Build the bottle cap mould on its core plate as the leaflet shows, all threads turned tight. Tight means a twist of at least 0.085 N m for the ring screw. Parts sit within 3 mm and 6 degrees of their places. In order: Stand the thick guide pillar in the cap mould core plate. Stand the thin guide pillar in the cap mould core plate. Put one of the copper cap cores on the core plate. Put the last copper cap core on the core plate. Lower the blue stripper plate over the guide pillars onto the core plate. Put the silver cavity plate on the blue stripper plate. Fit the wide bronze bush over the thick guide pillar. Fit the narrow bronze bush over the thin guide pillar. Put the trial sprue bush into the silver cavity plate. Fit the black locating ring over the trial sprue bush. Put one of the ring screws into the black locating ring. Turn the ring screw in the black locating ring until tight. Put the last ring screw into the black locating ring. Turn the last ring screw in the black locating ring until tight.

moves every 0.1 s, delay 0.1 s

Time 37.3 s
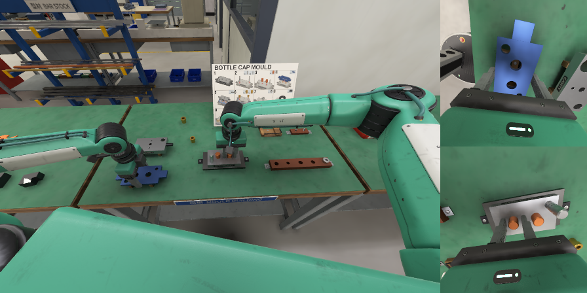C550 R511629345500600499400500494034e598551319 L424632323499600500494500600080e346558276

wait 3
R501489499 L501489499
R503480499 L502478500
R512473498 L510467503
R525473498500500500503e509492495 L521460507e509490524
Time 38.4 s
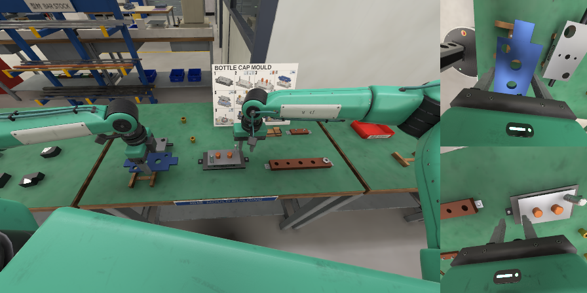C550 R530618344500600499400500494037e613545311 L439617330499600500494500600080e352554292

R555502496 L546489520e538489550
R555502495500500499503 L546489519e540489546
R556502495 L547489519
R557502496 L547489520
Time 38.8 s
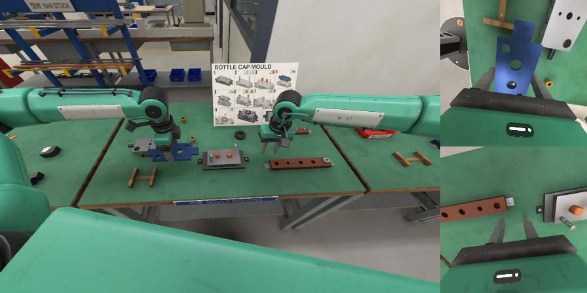C550 R553619343500600499400500494040e631545298 L459613339499600500494500600080e368549313

R557503496 L547490520
R556503497501501500503e528502465 L547489520
R555503497 L546489520e545493528
R555502496 L546489520e546493525
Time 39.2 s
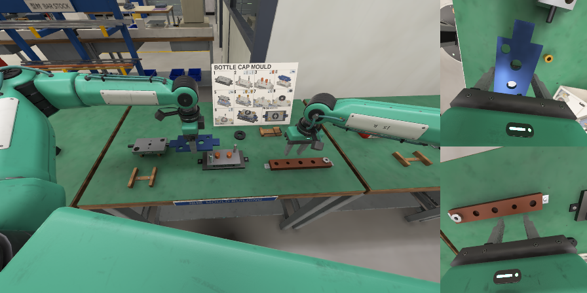C550 R577620342500600500400500495043e644547283 L479610348499600499494501600080e386546329

R555502496 L546490520e549495523
R555503497500500499503 L546493520e548498520
R552505497 L542498519501501500500e546502517
R547507497 L536504517e540504513
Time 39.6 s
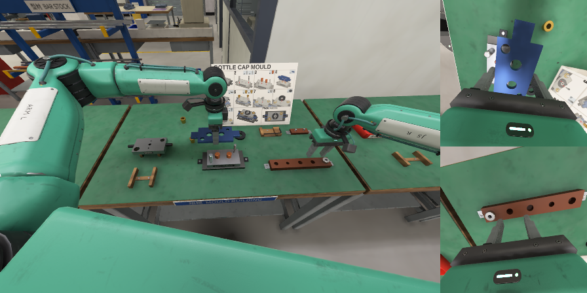C550 R601622341500600500400500495046e653548268 L499608357499600499494501600080e406544339

R533508497 L523508511e527506508
R519509498 L510510504e513507504
R507505499 L501505501e506506502
Le502503501
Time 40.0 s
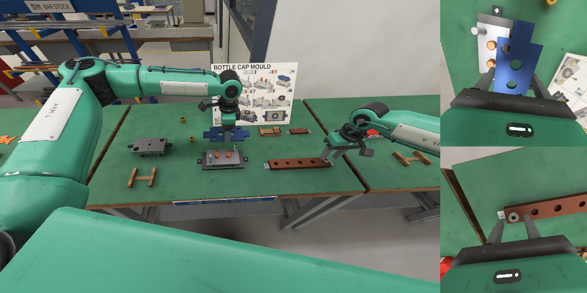C550 R614627341500600500400500495046e656551260 L508613361499600500495500600080e417547343

hold
hold
hold
hold
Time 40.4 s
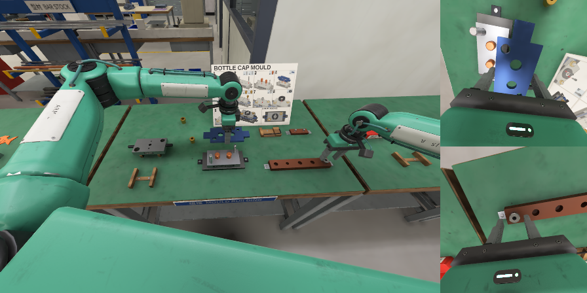C550 R614627341500600500400500495046e657551260 L508613362499600500495500600080e417548343

R498498499 L497496499
R496498499
hold
hold
